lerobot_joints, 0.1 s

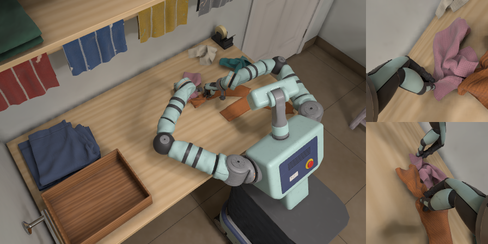R joints 112 47 -65 110 91 -99 99, 588 7 815, 2 1 -100, 94 33 2, 0, tips 19 44 101, 20 55 108, 4 32 99. L joints 111 65 -68 100 94 -84 76, 676 133 827, 1 -1 -100, -98 21 -1, 0, tips 10 -29 104, 18 -39 104, 4 -40 105. Torso joints 42. Base. Camera -118 731 2052, 44 -35 -83, -60 -80 2
{"right_j1.pos": 111.7, "right_j2.pos": 47.4, "right_j3.pos": -64.8, "right_j4.pos": 110.2, "right_j5.pos": 91.0, "right_j6.pos": -99.5, "right_j7.pos": 99.2, "right_grip.pos": 0, "right_thumb_x.pos": 19.4, "right_thumb_y.pos": 44.2, "right_thumb_z.pos": 101.2, "right_index_x.pos": 19.9, "right_index_y.pos": 55.3, "right_index_z.pos": 108.4, "right_middle_x.pos": 4.2, "right_middle_y.pos": 31.9, "right_middle_z.pos": 99.5, "left_j1.pos": 111.4, "left_j2.pos": 64.8, "left_j3.pos": -68.4, "left_j4.pos": 99.6, "left_j5.pos": 93.6, "left_j6.pos": -83.8, "left_j7.pos": 76.5, "left_grip.pos": 0, "left_thumb_x.pos": 10.5, "left_thumb_y.pos": -28.6, "left_thumb_z.pos": 104.4, "left_index_x.pos": 17.9, "left_index_y.pos": -38.8, "left_index_z.pos": 104.4, "left_middle_x.pos": 3.5, "left_middle_y.pos": -40.2, "left_middle_z.pos": 104.7, "t1.pos": 41.6, "forward.pos": 0.0, "left.pos": 0.0, "turn_left.pos": 0.0}

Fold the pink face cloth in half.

{"right_j1.pos": 111.3, "right_j2.pos": 47.1, "right_j3.pos": -65.3, "right_j4.pos": 109.8, "right_j5.pos": 91.1, "right_j6.pos": -99.6, "right_j7.pos": 99.0, "right_grip.pos": 0, "right_thumb_x.pos": 17.6, "right_thumb_y.pos": 66.9, "right_thumb_z.pos": 85.8, "right_index_x.pos": 14.4, "right_index_y.pos": 18.2, "right_index_z.pos": 91.7, "right_middle_x.pos": 4.4, "right_middle_y.pos": 30.6, "right_middle_z.pos": 98.8, "left_j1.pos": 111.2, "left_j2.pos": 65.4, "left_j3.pos": -68.2, "left_j4.pos": 99.5, "left_j5.pos": 93.9, "left_j6.pos": -83.6, "left_j7.pos": 75.6, "left_grip.pos": 0, "left_thumb_x.pos": 17.4, "left_thumb_y.pos": -64.0, "left_thumb_z.pos": 85.5, "left_index_x.pos": 14.0, "left_index_y.pos": -16.7, "left_index_z.pos": 90.4, "left_middle_x.pos": 4.4, "left_middle_y.pos": -30.1, "left_middle_z.pos": 98.2, "t1.pos": 40.9, "forward.pos": 0.1, "left.pos": 0.1, "turn_left.pos": 0.0}
